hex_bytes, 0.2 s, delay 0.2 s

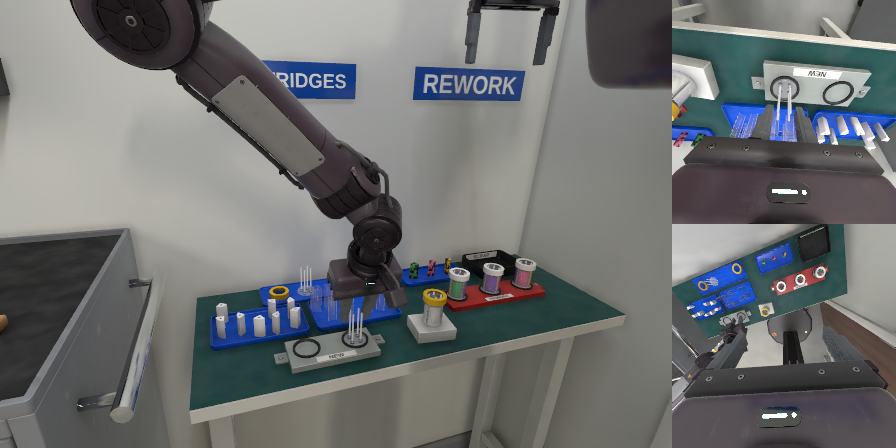R 286 -57 683, 0 100 0, 100 0 8, 110. L 40 371 561, -11 94 33, -95 0 -30, 30. Base. Camera 439, 1 34 94, 100 -2 0

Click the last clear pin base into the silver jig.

8008018008008008000005F38658877C085E748BA3800800800
